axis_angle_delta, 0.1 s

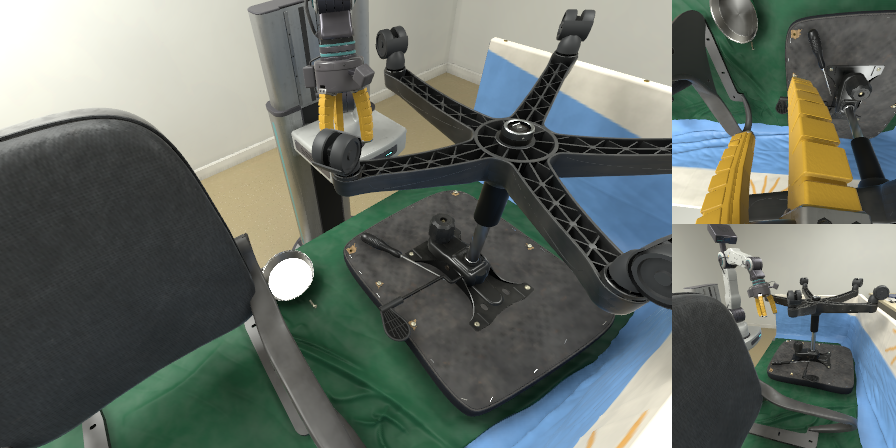R 362 -185 1177, 24 -15 -96, -15 97 -18, 66. Camera 837 -494 1549, -59 33 -74, 56 82 -9

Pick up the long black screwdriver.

position: 0.0 0.0 -0.3; rotation: -0.83 0.51 -0.21 0.1; gripper: 6.5
